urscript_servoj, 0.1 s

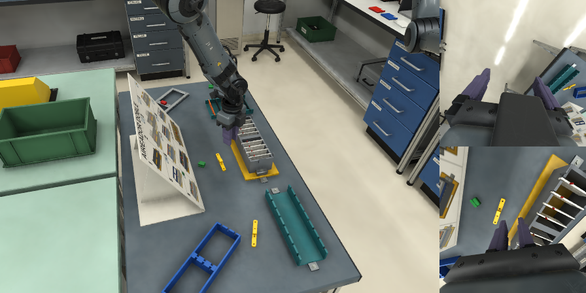R joints 8 79 -112 116 17 -36 67, -20 -386 938, 0 0 -100, -29 96 0, 24. L joints 25 -10 -42 87 22 -114 21, 461 -53 1154, 0 0 -100, 0 -100 0, 94. Torso joints 697. Base. Camera 625 -867 1631, -61 42 -67, 55 83 1
servoj([0.1393, 1.3851, -1.9495, 2.0331, 0.2934, -0.6347, 1.1674]) # right
rq_move(190) # right
servoj([0.4344, -0.1806, -0.7265, 1.5268, 0.3911, -1.9978, 0.3717]) # left
rq_move(0) # left
set_torso([0.697])
set_base([0.000, 0.000, 0.0000])

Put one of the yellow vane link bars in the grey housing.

servoj([0.1337, 1.4001, -1.9251, 1.9821, 0.2567, -0.5651, 1.3590]) # right
set_base([0.000, 0.000, -0.0002])
